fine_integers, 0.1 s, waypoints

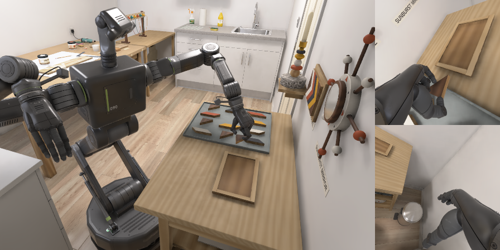R 332 -340 258, 0 0 -100, 100 0 0, 96, tips 15 -12 123, 21 106 124, 4 106 125, -13 107 122, -28 104 102. L 518 345 52, -1 -2 -100, -99 17 1, 23, tips 17 -20 107, 17 -72 108, 6 -45 62, -10 -42 56, -22 -41 51. Base. Camera 964 -464 663, -59 61 -53, 71 71 2
33219,-33976,25801,22209,22209,-34,9600,1496,-1204,12306,2111,10565,12424,395,10632,12533,-1254,10668,12163,-2814,10435,10223,51788,34516,5204,20164,-23823,62,2293,1668,-2047,10675,1683,-7202,10815,612,-4479,6244,-979,-4221,5601,-2187,-4143,5114,0,0,0

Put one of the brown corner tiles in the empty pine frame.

33190,-33980,25811,22214,22218,-18,9600,1492,-1200,12307,2112,10562,12425,393,10631,12533,-1256,10666,12164,-2816,10434,10224,57824,28712,4791,19529,-24328,248,776,1643,-2444,10533,1763,-6657,10638,612,-4482,6235,-987,-4239,5570,-2135,-4101,5155,-28,-104,-1
